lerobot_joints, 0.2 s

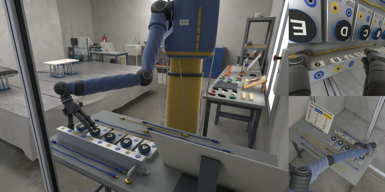R joints 38 3 62 69 -20 -109 -103, 797 -595 68, 19 45 -87, 29 83 49, 152, tips 0 -92 177, 15 90 178, -15 90 178. Torso joints 925. Base. Camera 1641 -108 605, -93 -15 -34, -16 99 0
{"j1.pos": 38.2, "j2.pos": 3.5, "j3.pos": 62.0, "j4.pos": 69.3, "j5.pos": -20.3, "j6.pos": -108.9, "j7.pos": -102.5, "grip.pos": 100, "thumb_x.pos": 0.0, "thumb_y.pos": -91.7, "thumb_z.pos": 176.7, "index_x.pos": 15.2, "index_y.pos": 90.3, "index_z.pos": 178.2, "middle_x.pos": -15.2, "middle_y.pos": 90.3, "middle_z.pos": 178.2, "t1.pos": 924.7, "forward.pos": 0.0, "left.pos": 0.0, "turn_left.pos": 0.0}

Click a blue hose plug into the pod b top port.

{"j1.pos": 38.4, "j2.pos": 5.2, "j3.pos": 63.1, "j4.pos": 68.2, "j5.pos": -20.8, "j6.pos": -109.2, "j7.pos": -103.5, "grip.pos": 100, "thumb_x.pos": 0.0, "thumb_y.pos": -91.7, "thumb_z.pos": 176.7, "index_x.pos": 15.2, "index_y.pos": 90.1, "index_z.pos": 178.2, "middle_x.pos": -15.2, "middle_y.pos": 90.1, "middle_z.pos": 178.2, "t1.pos": 924.7, "forward.pos": 0.0, "left.pos": 0.0, "turn_left.pos": 0.0}
